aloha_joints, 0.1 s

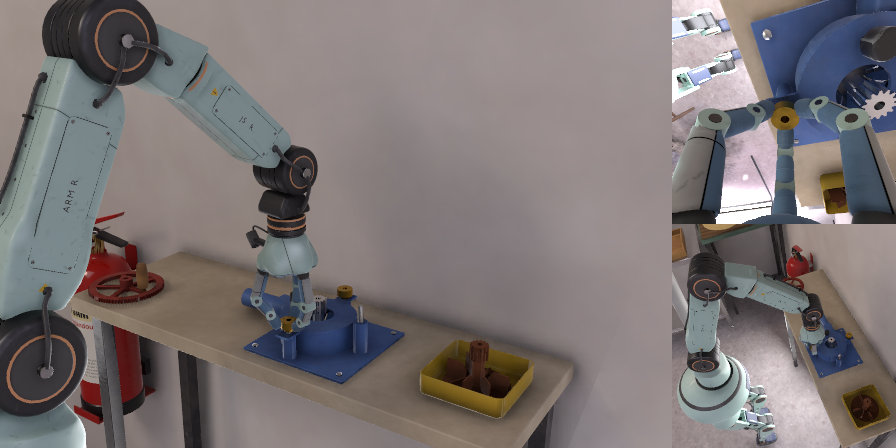R joints 10 11 115 1 48 34, 402 -70 73, 0 -1 -100, 72 -69 0, 22, tips 0 -19 146, 18 10 146, -14 10 146. Torso joints 296. Base. Camera -453 -739 606, 78 53 -32, 56 -83 0
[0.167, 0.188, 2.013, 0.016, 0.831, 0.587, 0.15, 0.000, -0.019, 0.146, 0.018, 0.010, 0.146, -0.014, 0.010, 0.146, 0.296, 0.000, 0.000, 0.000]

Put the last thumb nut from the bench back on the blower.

[0.164, 0.190, 2.012, 0.019, 0.833, 1.092, 0.05, 0.001, -0.005, 0.140, -0.001, -0.002, 0.135, 0.002, 0.000, 0.136, 0.296, 0.000, 0.000, 0.000]
